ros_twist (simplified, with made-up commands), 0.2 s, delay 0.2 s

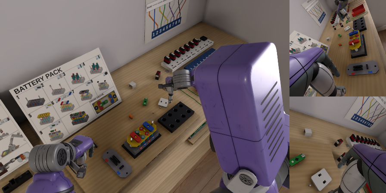R 544 -290 99, 0 1 -100, 76 -65 0, 41, tips 15 8 125, 14 85 126, 6 44 74, -10 40 66. L 486 207 184, 0 0 -100, -47 89 0, 14, tips 15 -26 124, 15 -67 126, 7 -43 74, -10 -40 66. Base. Camera 108 333 889, 47 -49 -73, -70 -71 3

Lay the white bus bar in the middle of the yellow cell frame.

right_twist: {linear: {x: 0.022, y: 0.005, z: -0.031}, angular: {x: 0.01, y: -0.02, z: -0.68}}
right_gripper: {position: 0.041}
right_thumb: {thumb_x: 0.000, thumb_y: 0.000, thumb_z: 0.000}
right_index: {index_x: 0.000, index_y: 0.000, index_z: 0.000}
right_middle: {middle_x: 0.000, middle_y: 0.000, middle_z: 0.000}
right_ring: {ring_x: 0.000, ring_y: 0.000, ring_z: 0.000}
left_twist: {linear: {x: 0.000, y: 0.000, z: 0.000}, angular: {x: 0.00, y: 0.00, z: 0.00}}
left_gripper: {position: 0.014}
left_thumb: {thumb_x: 0.000, thumb_y: 0.000, thumb_z: 0.000}
left_index: {index_x: 0.000, index_y: 0.000, index_z: 0.000}
left_middle: {middle_x: 0.000, middle_y: 0.000, middle_z: 0.000}
left_ring: {ring_x: 0.000, ring_y: 0.000, ring_z: 0.000}
cmd_vel: {linear: {x: 0.000, y: 0.000}, angular: {z: 0.00}}
